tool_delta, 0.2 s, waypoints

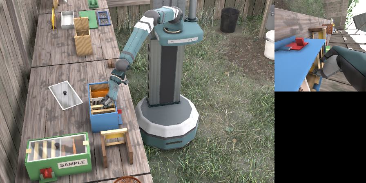R -199 1108 1289, -68 71 -18, 21 -5 -98, 9, tips 16 30 125, 16 63 126, 7 44 71. Base. Camera 1222, -1 62 79, 100 1 0

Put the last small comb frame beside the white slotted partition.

R500500500500500500499t500500500i499500499m499500504 B500500500
